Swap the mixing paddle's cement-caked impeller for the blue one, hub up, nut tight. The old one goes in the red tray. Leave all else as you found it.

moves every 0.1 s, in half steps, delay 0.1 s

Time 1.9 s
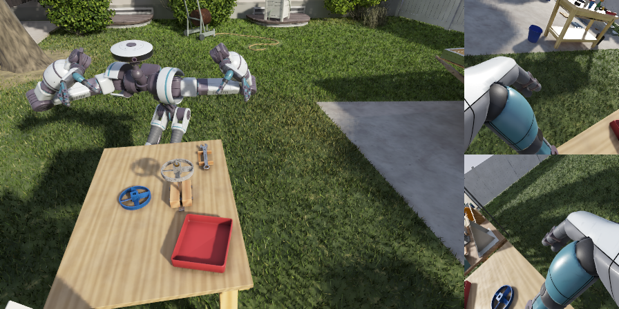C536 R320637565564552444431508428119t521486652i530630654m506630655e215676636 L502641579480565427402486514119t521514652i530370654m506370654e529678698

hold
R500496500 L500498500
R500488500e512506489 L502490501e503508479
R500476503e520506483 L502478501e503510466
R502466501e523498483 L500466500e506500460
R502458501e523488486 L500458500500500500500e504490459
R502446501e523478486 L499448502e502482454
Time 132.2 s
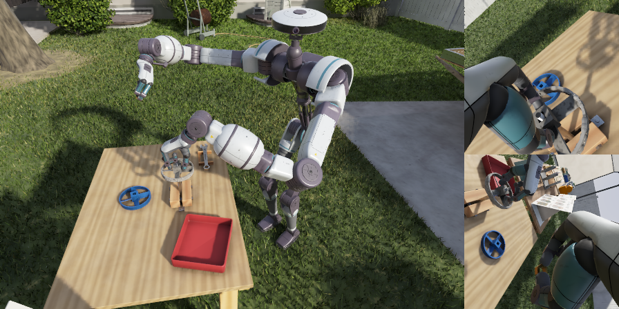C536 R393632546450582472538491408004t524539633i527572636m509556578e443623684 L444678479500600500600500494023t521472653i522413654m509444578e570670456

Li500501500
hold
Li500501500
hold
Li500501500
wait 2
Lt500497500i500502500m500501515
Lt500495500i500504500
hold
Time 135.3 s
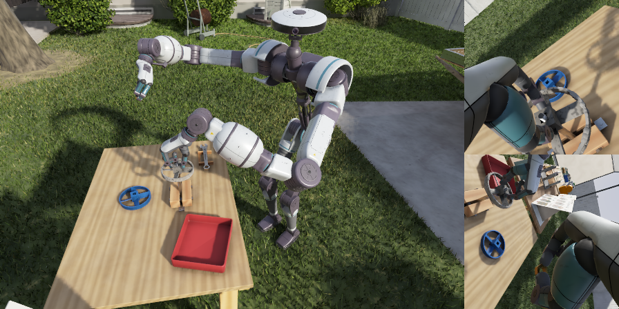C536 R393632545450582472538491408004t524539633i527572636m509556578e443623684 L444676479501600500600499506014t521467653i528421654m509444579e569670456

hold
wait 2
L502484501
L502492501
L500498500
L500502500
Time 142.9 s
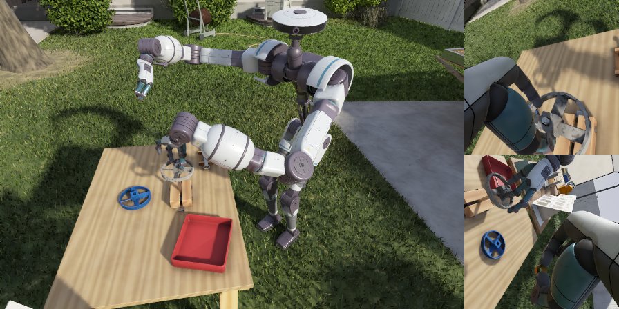C536 R393632546450582472538491408004t525539633i527572636m509556578e443623684 L444673480500600500571500430083t521478653i522407655m506341641e561664458

L500512500m500495499e504500498
L500512500m500495499e503498497
Lm500495499
Lm500495498
Lm500495498
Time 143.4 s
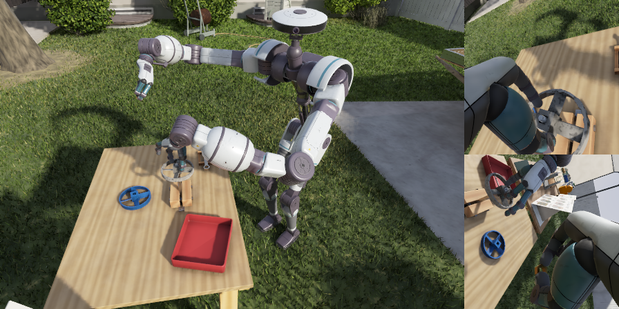C536 R393632546450582472538491408004t525539633i527572636m509556578e443623684 L444675480500600500571500430088t521478653i522407655m506331639e562664458

Lm500495498
Lm500495498
L502504501m500495498
L502514501m500495498
L500522500m500495497
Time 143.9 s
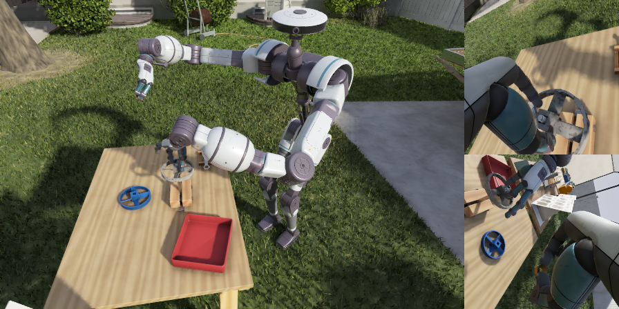C536 R393632546450582472538491408004t525539633i527572636m509556578e443623684 L444676480500600500571500430092t521477653i522407655m506323635e562665458

L500524500m500495497
L500522500m500495496
L502524501m500495497
L501518498m500496497
L501510498m500496497
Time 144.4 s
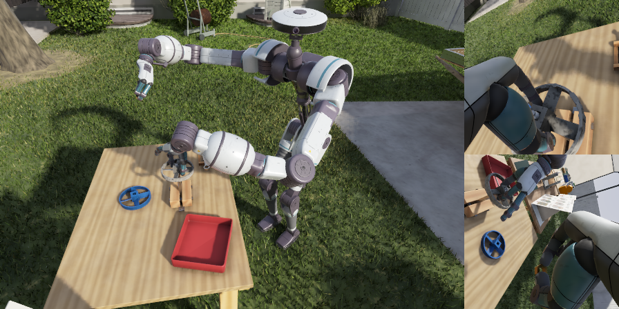C536 R393632546450582472538491408004t525539633i527572636m509556578e443623684 L444682480500600500571500430096t521477653i522407655m506315630e563667458

Lm500496496
hold
hold
L500508500
L500514500
L500520500
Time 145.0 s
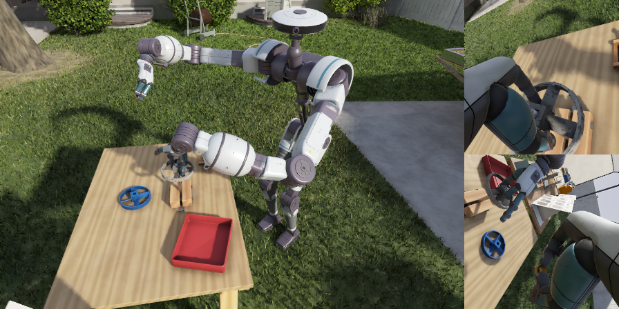C536 R393632546450582472538491408004t525539633i527572636m509556578e443623684 L444683480500600500571500430098t521477653i522407655m506311626e564668458

L500516500
L500512500
hold
hold
Rt500508496
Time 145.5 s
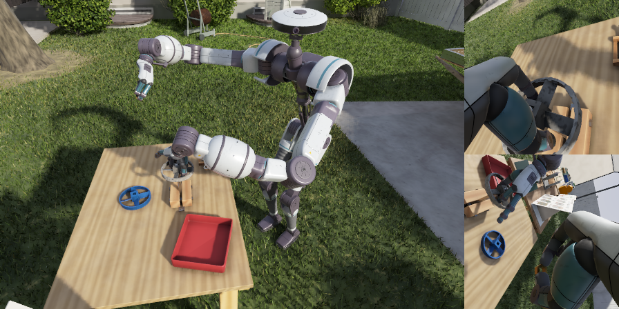C536 R393632546450582472538491408004t525539633i527572636m509556578e443623684 L444686480500600500571500430098t521477653i522407655m506311626e564669459

hold
Lt501492500i506508500
hold
Li506506500
Lt502496500i504502500
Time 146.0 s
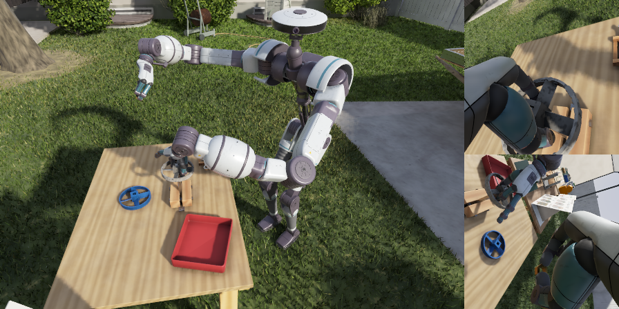C536 R393632546450582472538491408004t524539633i527572636m509556578e443623684 L444686480500600500571500430089t522472653i528414655m506311626e564669459

Lt503495500
Lt504495501i502501500
Lt506494500i502502500
Lt505493499
Lt504493498i500503499
L500498503500502500500t503495498
